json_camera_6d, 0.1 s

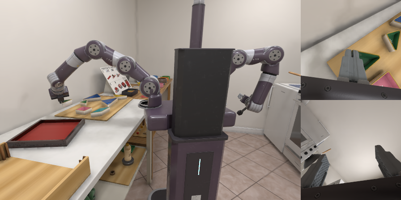R 659 -4 1088, 37 -17 91, -82 -52 23, 94. L -566 5 1012, -32 49 81, 85 -23 48, 2. Base. Camera 382, 0 -96 -27
{"right": {"position": [0.659, -0.004, 1.088], "rotation": [-0.438, 0.836, 0.332, -0.821, -0.522, 0.231], "gripper": 0.094}, "left": {"position": [-0.566, 0.005, 1.012], "rotation": [-0.421, -0.840, 0.343, 0.848, -0.230, 0.478], "gripper": 0.002}, "base": [0.000, 0.000, 0.000]}

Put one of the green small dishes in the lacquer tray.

{"right": {"position": [0.660, -0.004, 1.088], "rotation": [-0.439, 0.835, 0.331, -0.821, -0.522, 0.231], "gripper": 0.094}, "left": {"position": [-0.554, -0.007, 0.995], "rotation": [-0.514, -0.807, 0.290, 0.759, -0.270, 0.592], "gripper": 0.000}, "base": [0.000, 0.000, 0.000]}
